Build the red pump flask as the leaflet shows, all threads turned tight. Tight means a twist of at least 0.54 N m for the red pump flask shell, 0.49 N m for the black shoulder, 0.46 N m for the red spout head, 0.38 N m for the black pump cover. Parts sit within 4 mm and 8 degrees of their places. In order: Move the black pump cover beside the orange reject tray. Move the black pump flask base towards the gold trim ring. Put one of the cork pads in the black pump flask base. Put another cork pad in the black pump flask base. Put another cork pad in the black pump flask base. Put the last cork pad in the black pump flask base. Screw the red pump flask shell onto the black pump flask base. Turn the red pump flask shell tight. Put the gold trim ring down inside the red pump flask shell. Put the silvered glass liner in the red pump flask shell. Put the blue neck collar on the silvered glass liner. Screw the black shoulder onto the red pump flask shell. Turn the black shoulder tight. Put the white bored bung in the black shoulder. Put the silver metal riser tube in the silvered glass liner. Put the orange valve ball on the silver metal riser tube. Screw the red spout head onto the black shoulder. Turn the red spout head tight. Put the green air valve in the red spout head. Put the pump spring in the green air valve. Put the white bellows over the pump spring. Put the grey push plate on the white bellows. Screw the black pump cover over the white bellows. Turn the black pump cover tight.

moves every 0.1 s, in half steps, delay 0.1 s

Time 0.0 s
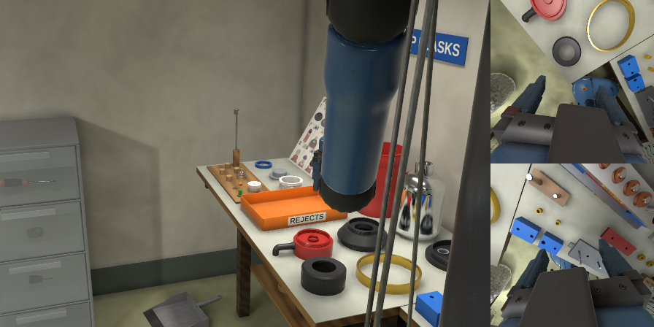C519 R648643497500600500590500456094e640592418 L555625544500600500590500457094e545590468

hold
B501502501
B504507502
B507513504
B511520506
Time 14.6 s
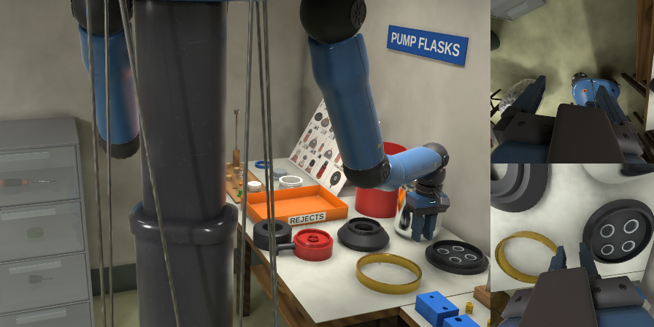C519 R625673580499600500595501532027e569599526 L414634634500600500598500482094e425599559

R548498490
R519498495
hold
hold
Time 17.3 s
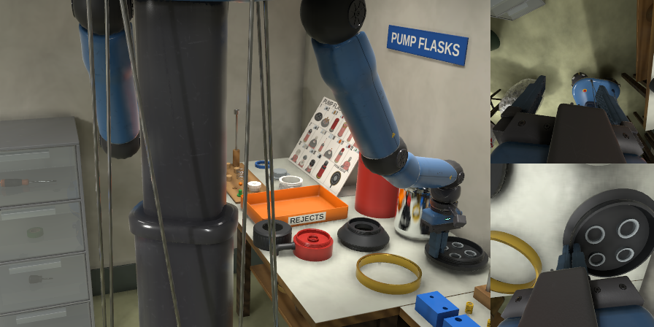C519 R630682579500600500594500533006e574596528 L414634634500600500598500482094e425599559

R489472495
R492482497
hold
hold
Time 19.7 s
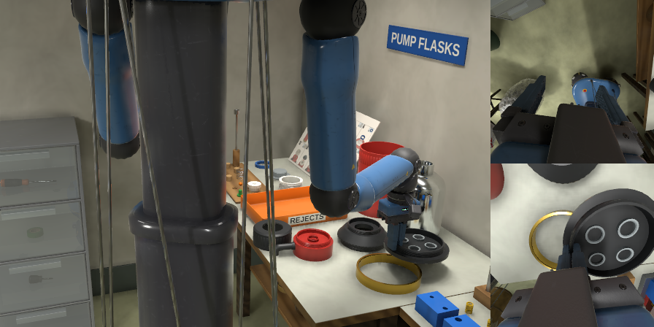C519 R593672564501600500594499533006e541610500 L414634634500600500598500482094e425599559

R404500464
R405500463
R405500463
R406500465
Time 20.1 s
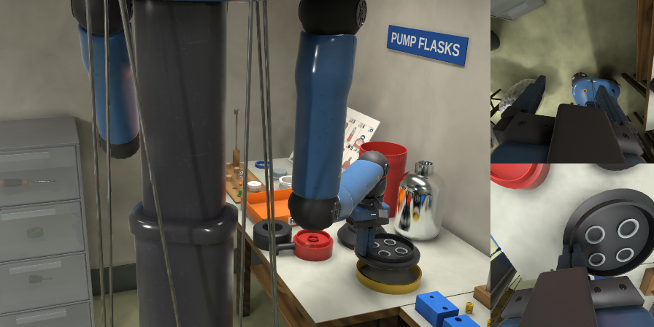C519 R572672556501600500594499533006e532610484 L414634634500600500598500482094e425599559

R406500465
R406500465
R404500464
R409500465
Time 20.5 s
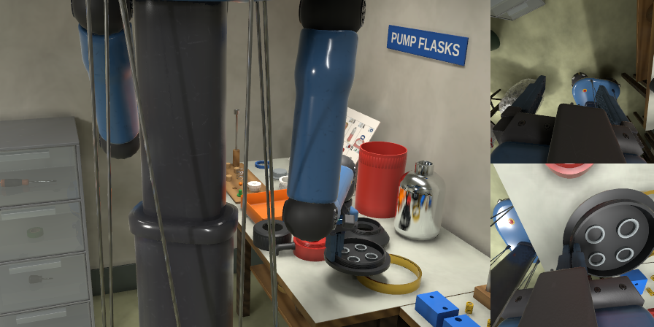C519 R551672548501600500594499533006e532606469 L414634634500600500598500482094e425599559

R428510472
R448522482
R470534491
R489540498
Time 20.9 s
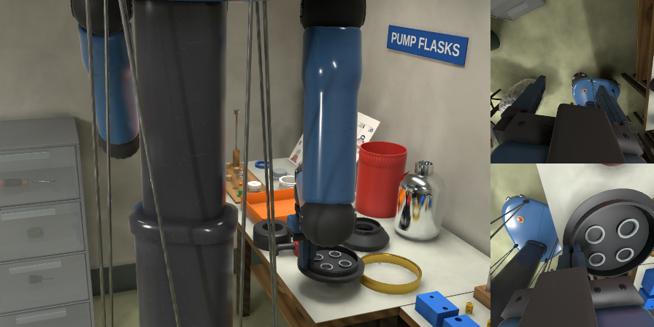C519 R536676542500600500594500533006e539605464 L414634634500600500598500482094e425599559

R497542501
R500538500
R500522500
hold
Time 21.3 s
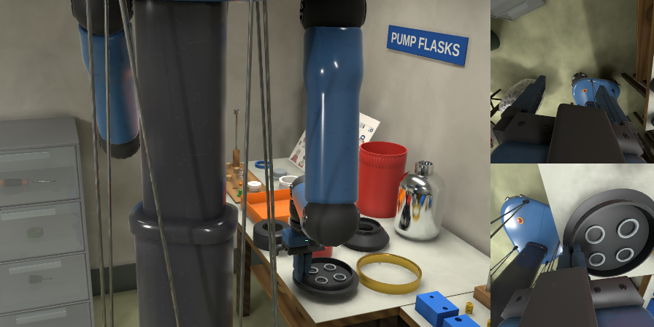C519 R536684543500600500594500533006e539605465 L414634634500600500598500482094e425599559

hold
hold
R501500498
R503502499
R502504501
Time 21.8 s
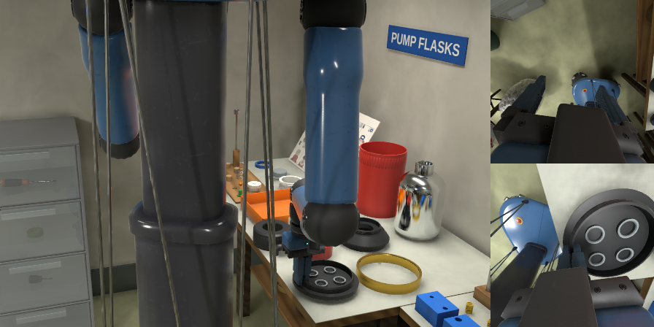C519 R536684542500600500594500533006e538605465 L414634634500600500598500482094e425599559

R500506500
R500508500
R500506500
R500502500
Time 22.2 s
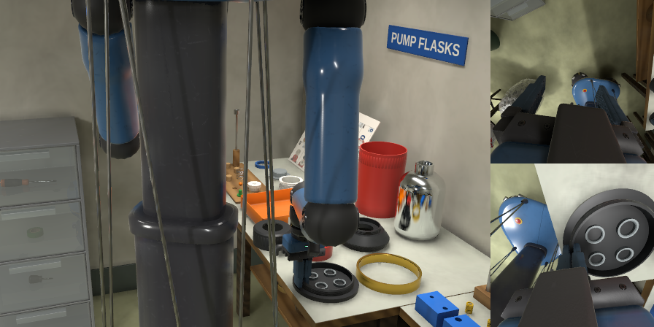C519 R536686543500600500594500533006e538605466 L414634634500600500598500482094e425599559

hold
R500500500
hold
R500502500500500500517
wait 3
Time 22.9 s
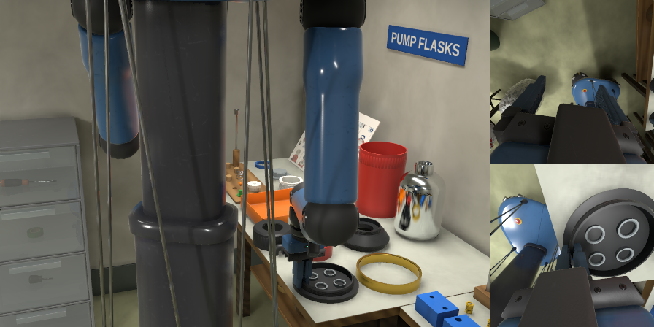C519 R536687543500600500594500533023e539605466 L414634634500600500598500482094e425599559

hold
hold
R500494500
R500476500
R502456501
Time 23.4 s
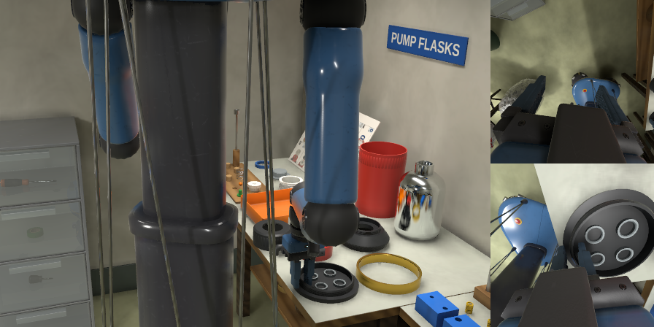C519 R536684543500600500594500533023e539605465 L414634634500600500598500482094e425599559

R511444509502506501500
R525440520503514499500
R548444537506524499500
R564448552509532501500
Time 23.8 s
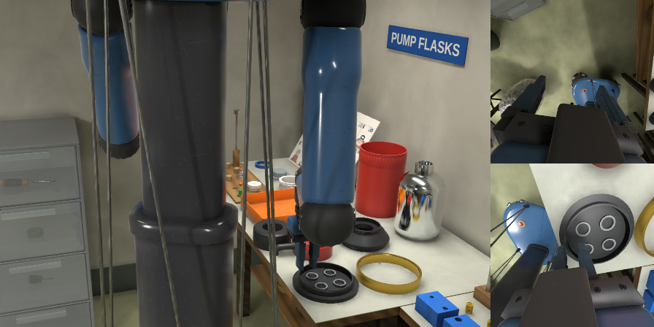C519 R544671549500600503598499520023e535606466 L414634634500600500598500482094e425599559

R570450558509536501500
R570452558508536498500
R572450559508536498500
R573450557510536499500
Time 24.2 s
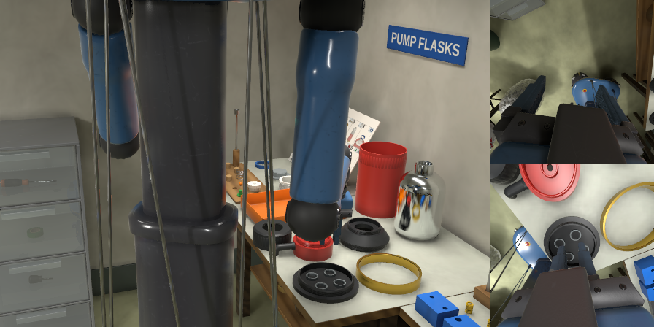C519 R559660562502599510600499493023e532609478 L414634634500600500598500482094e425599559

R571450556510536499500
R568452554510534499500
R555462544508528498500
R539474531506520499500
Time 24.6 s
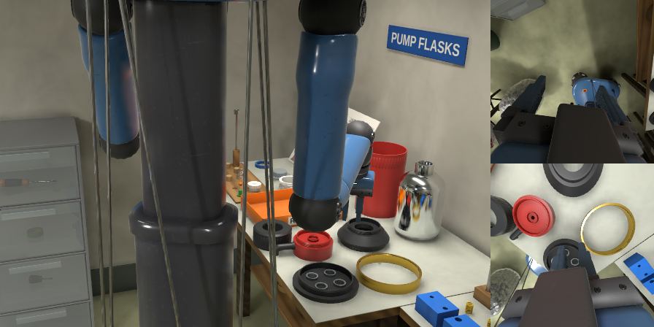C519 R572651571505599516596500472023e536610491 L414634634500600500598500482094e425599559

R521486515503510499500
R507494504
hold
hold
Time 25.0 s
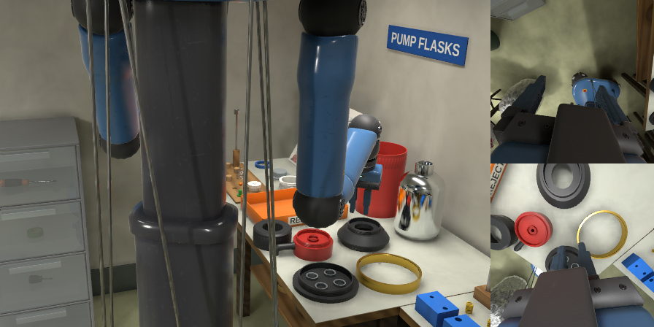C519 R574649573506598517595500467023e537610494 L414634634500600500598500482094e425599559

hold
B500501496
B500504490
B501508484
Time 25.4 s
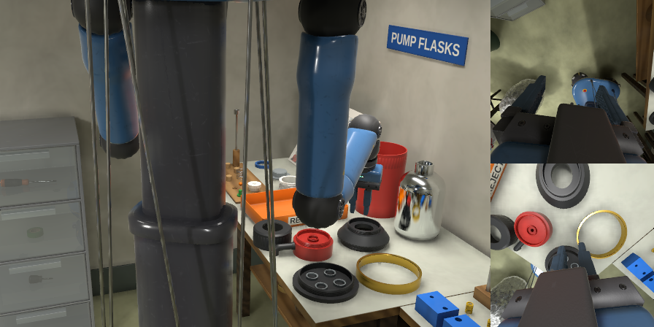C519 R575649572506598517594500466023e536610493 L416634635500600500598500481094e426599559

B501512477
B502515470
B502518464
B503520458
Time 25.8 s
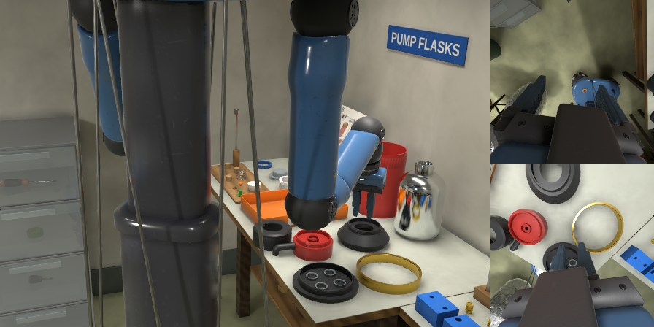C519 R576649566507598516591500458023e531610490 L423634642500600500596500472094e426599566

B503523452
B504526447
B505528442
B505530436
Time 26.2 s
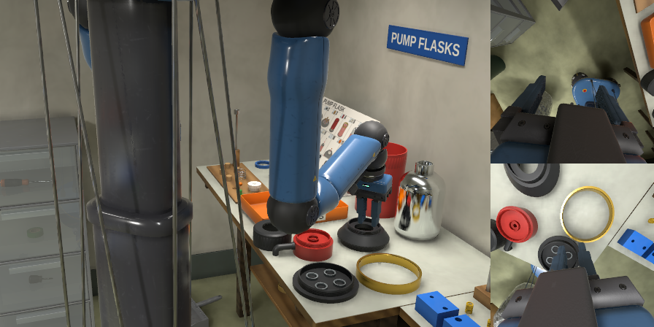C519 R577649553510598515583500444023e520610486 L438634653500600500590500457094e429599578

B505533432
B506535429
B506536426
B506537422
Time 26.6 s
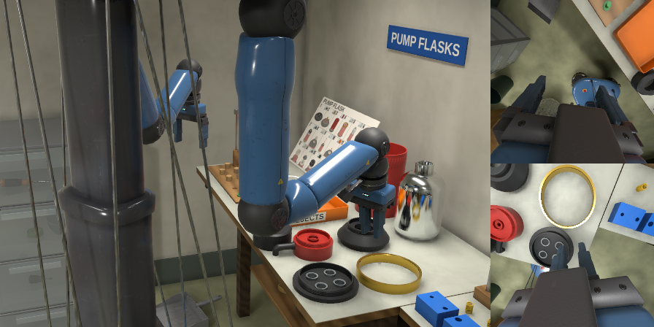C519 R576649537513598512569500428023e506610484 L461634664500600500579500439094e436599592

B507538420
B507539418
B507540417
B507540417
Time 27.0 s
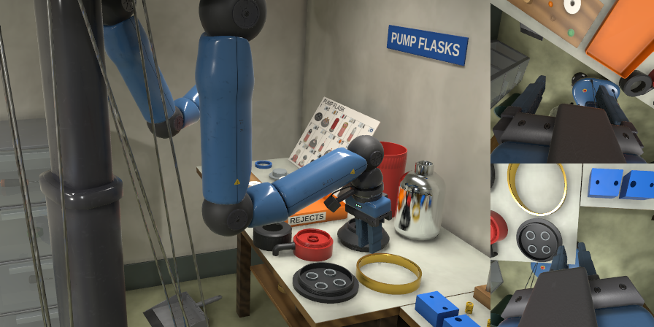C519 R568649516516598508546500411023e488610484 L494634671500600500559500419094e448599607

B507540417
B507540417
B507540418
B507538420
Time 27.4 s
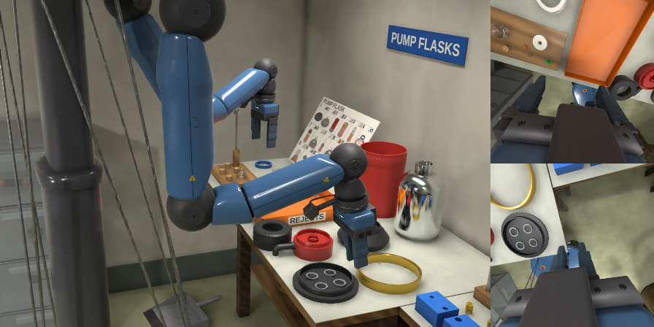C519 R558649502517598504525500403023e471610490 L520634669500600500539500408094e464599618

B507537422
B506536424
B506535427
B505533431
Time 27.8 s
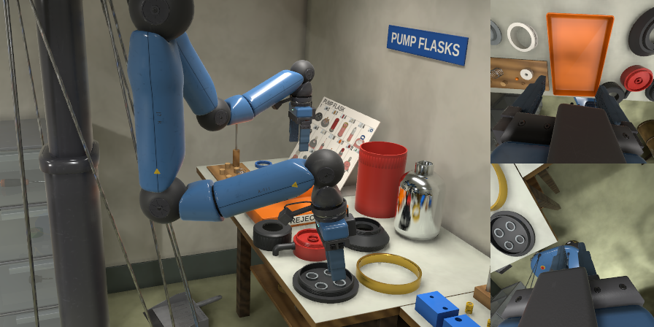C519 R544649489518598500499500400023e458610498 L550634660500600500514500401094e480599625

B505531436
B504529441
B504527445
B503524450
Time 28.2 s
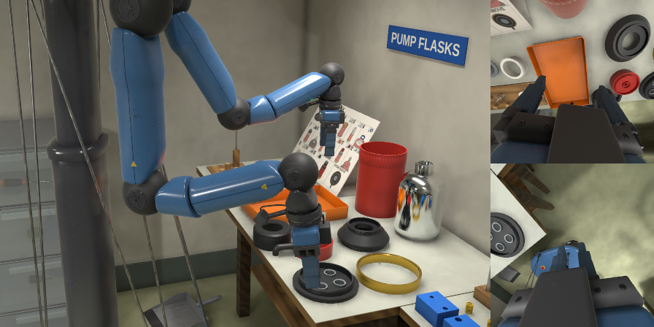C519 R533649483517598497483500401023e448610507 L566634651500600500499500400094e494599628

B503521456
B503518463
B502515469
B501512475
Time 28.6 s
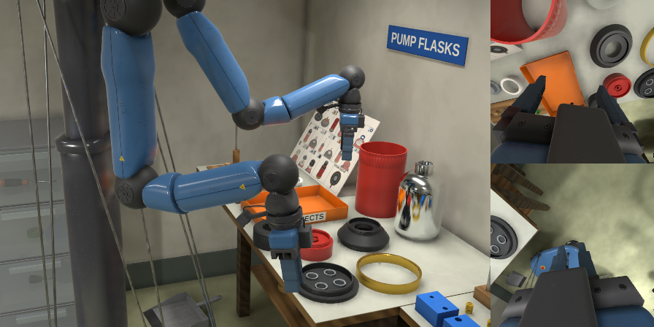C519 R524649479517598495471500404023e443610513 L579634642500600500486500401094e503599628

B501509481
B501506488
hold
hold
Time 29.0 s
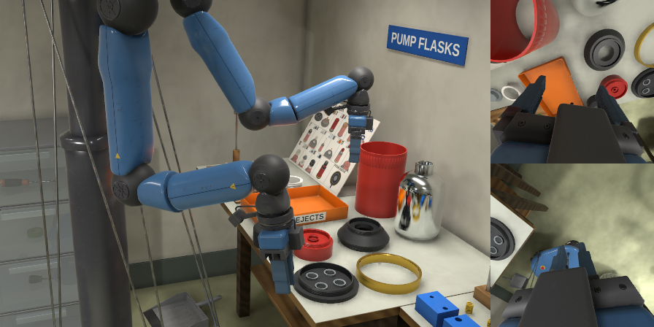C519 R522649479517598494468500405023e442610516 L581634639500600500483500401094e506599628

hold
hold
hold
hold
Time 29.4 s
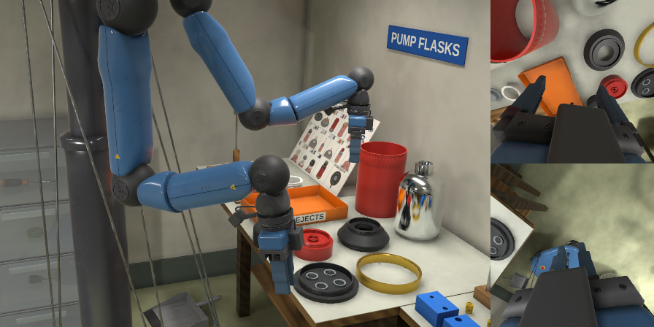C519 R521649478517598494468500405023e442610516 L581634639500600500483500401094e506599628

L482508522500492500500
L464516543500484500493
L447522563500478500500
L437524576500474500489
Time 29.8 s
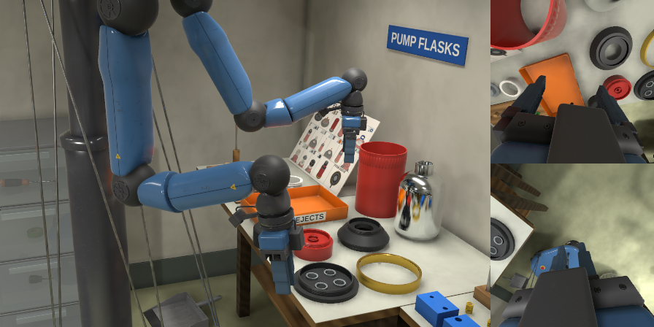C519 R522649479517598494468500405023e442610516 L574637647500600500493500400087e500602630

L432528580500472500500
L432528580500470500496
L433528581500470500500
L433528581502472501496
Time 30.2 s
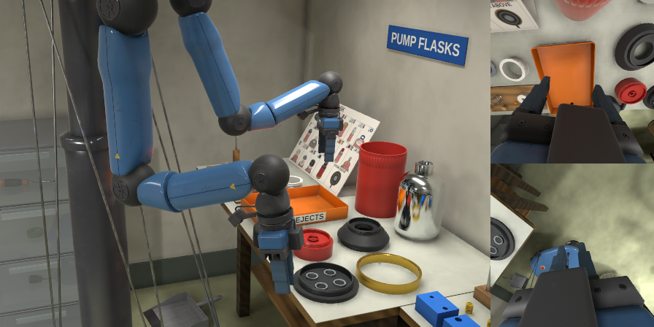C519 R522649479517598494468500405023e442610516 L559643665500600499516499401079e489605633

L432530580502472501500
L432528580500472500496
L433528581500470500500
L433528581502470501496
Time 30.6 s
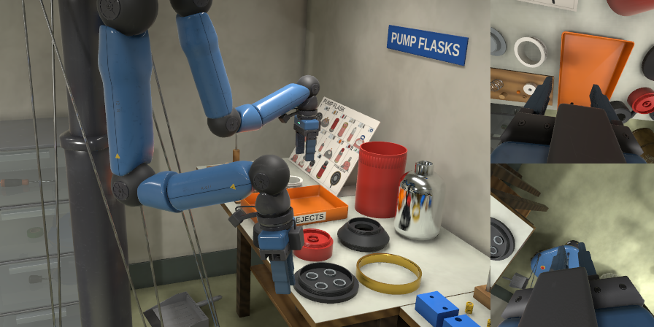C519 R522649479517598494468500405023e442610516 L544650683501600499537499407071e482607636

L433528581502472501500
L433528581502472501496
L432528580502472501500
L432528580500474500496
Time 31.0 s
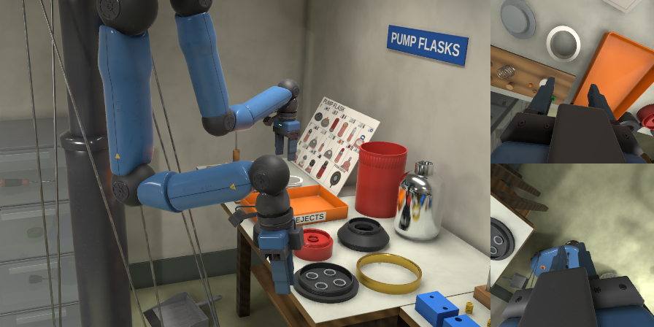C519 R522649479517598494468500405023e442610516 L527657703500600500558499419059e478607640

L433528581500474500500
L435528582502474501495
L433528581502472501500
L433526581502472501496
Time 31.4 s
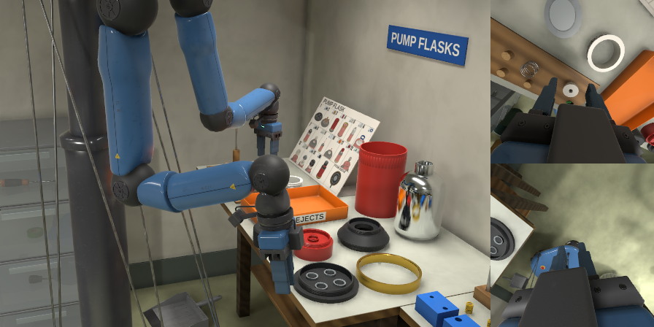C519 R522649479517598494468500405023e442610516 L514662718500600499572499430054e476605648

L433526581502474501500
L434528579502474501496
L434528579500472500500
L436526578500474500500
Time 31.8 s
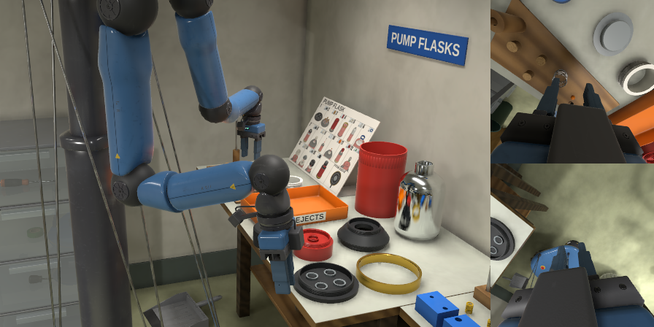C519 R522649479517598494468500405023e442610516 L500669736500600499585499447046e475600661

L446520565502480501500
L462514547502484501500
L481506523
L494500506502498501497
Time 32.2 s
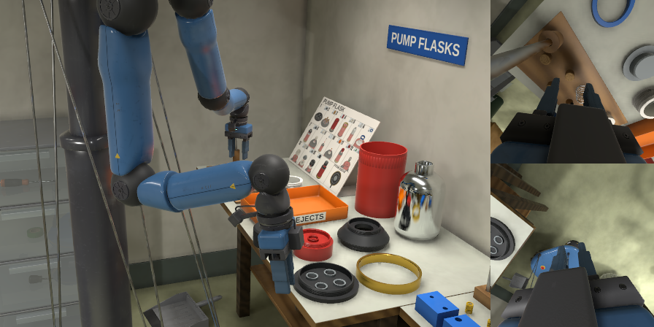C519 R521649479517598494468500405023e442610516 L491672747500600499590500457046e473595671

hold
hold
hold
hold
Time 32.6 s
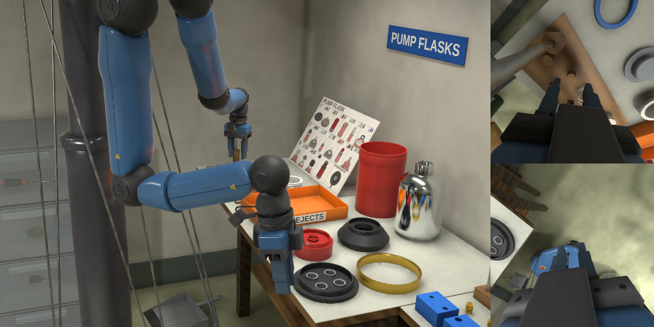C519 R522649479517598494468500405023e442610516 L491672746500600500590500457043e473595671

hold
L498518499
L497536498
L497544498
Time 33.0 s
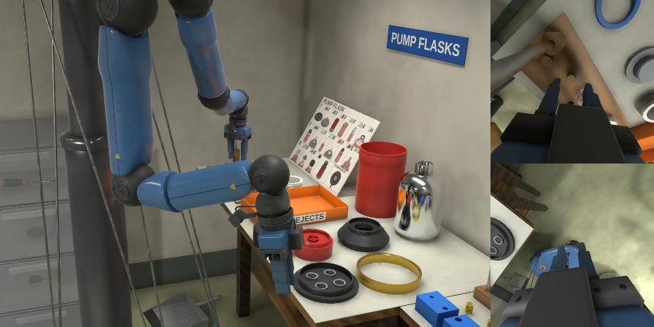C519 R522649479517598494468500405023e442610516 L490677746500600500590500457043e473594672

L498542499
L498538499
L500532500
L501518498
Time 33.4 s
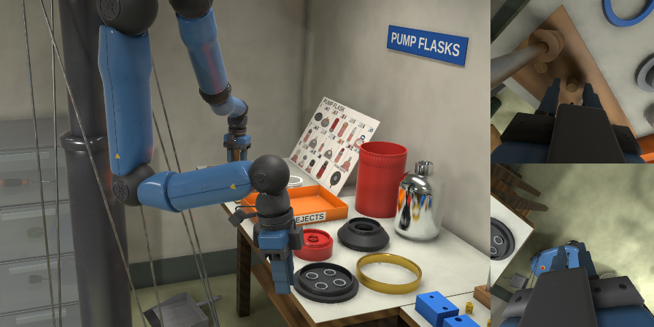C519 R522649479517598494468500405023e442610516 L490685746500600500590500457043e474591676

L500504500
hold
L500498500500500500472
L500498500
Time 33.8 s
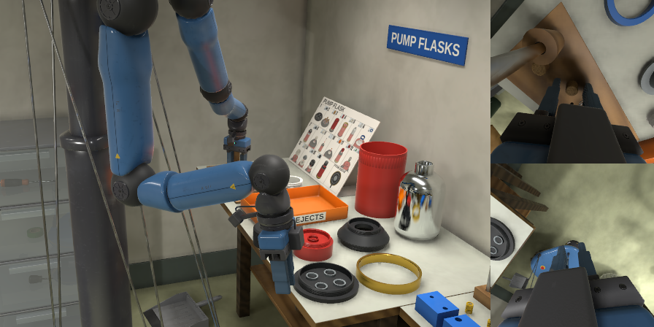C519 R522649479517598494468500405023e442610516 L490685746500600500590500457043e474591676

hold
hold
hold
hold
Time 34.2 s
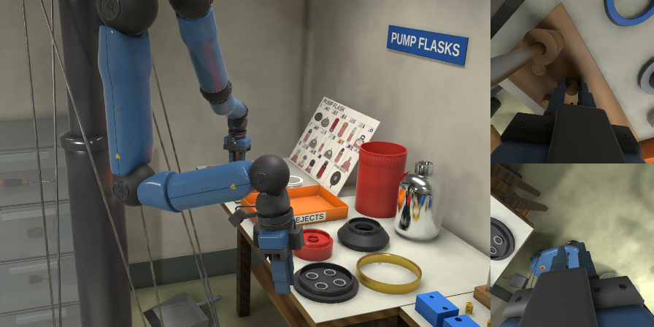C519 R522649479517598494468500405023e442610516 L490685746500600500590500457021e474591676

hold
hold
L500500500500500500494
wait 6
L500476500
L500448500
L501426498500504500500
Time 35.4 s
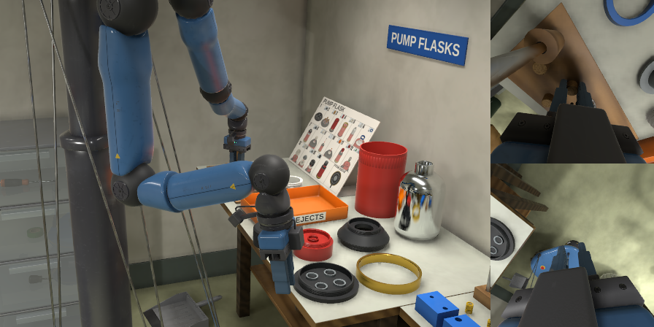C519 R522649479517598494468500405023e442610516 L490682746500600500590500457021e474593673

L501414494498508499500
L511420467498520499500
L520438437500530500500
L529466415500538500500
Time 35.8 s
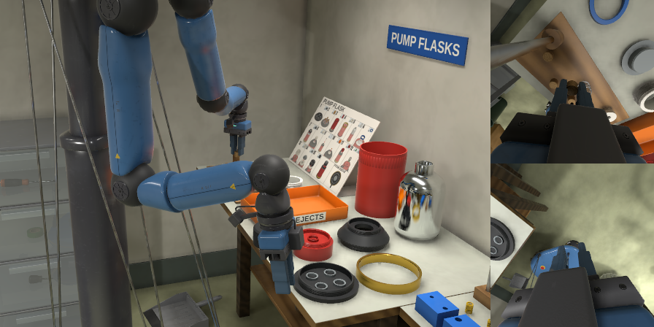C519 R521649479517598494468500405023e442610516 L492665741500600500585500448021e472600662

L532488402498540499500
L534500396497542501500
L535502397499542502500
L535502397500542500500
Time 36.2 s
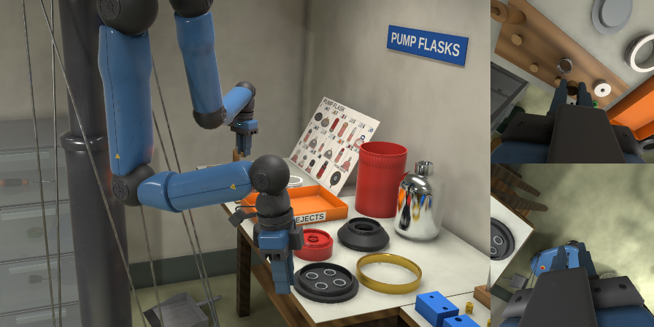C519 R522649479517598494468500405023e442610516 L499662720500600500566500425021e471607643

L534502399498542499500
L534500399498542499500
L534500399498542499500
L534500399498540499500
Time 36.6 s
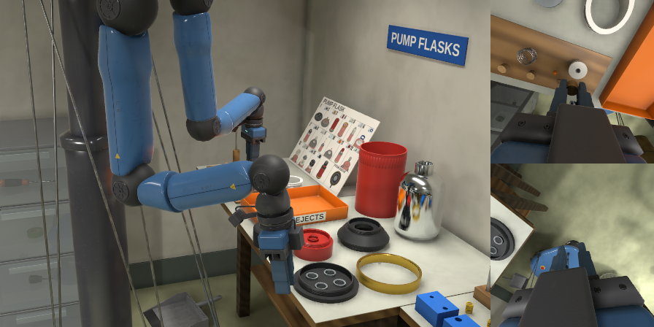C519 R522649479517598494468500405023e442610516 L507662698500600500538500408021e466610627

L534500399498540499500
L534500399500542500500
L534500399500542500500
L534502399498540499500
